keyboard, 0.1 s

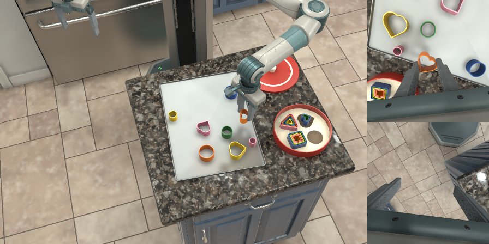R -478 1246 1242, 0 100 0, 94 0 -33, 128. L 155 1390 910, -1 100 0, -61 0 79, 41. Base. Camera 1481, -5 84 53, 100 6 0

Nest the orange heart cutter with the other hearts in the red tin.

L> d24 f1 w2 q3 x6
